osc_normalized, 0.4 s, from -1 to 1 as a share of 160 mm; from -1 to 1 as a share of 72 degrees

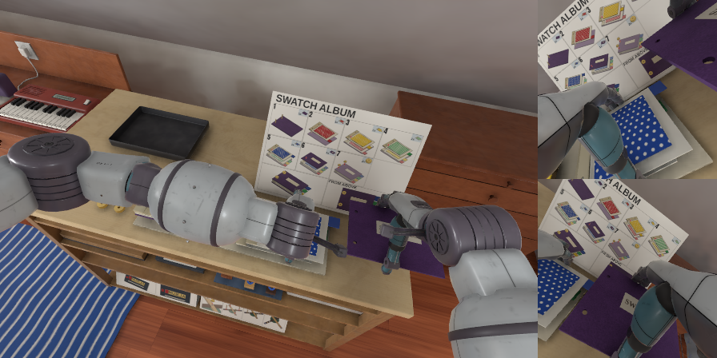R 757 -478 132, -1 0 -100, 99 15 -1, 119, tips 23 -24 145, 30 140 147, 6 136 151. L 735 -277 37, 3 3 -100, -99 -15 -3, 119, tips 21 20 147, 30 -139 147, 6 -140 149. Base. Camera 369 -301 672, 61 19 -77, 37 -92 7

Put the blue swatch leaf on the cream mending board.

[0.000, 0.000, 0.000, 0.000, 0.000, 0.000, -1.00, 0.000, 0.000, 0.000, 0.000, 0.000, 0.000, 0.000, 0.000, 0.000, 0.000, -0.006, -0.032, 0.000, 0.000, 0.000, -1.00, 0.001, 0.067, -0.025, -0.001, -0.055, -0.020, 0.000, -0.036, -0.012, 0.000, 0.000, 0.000]
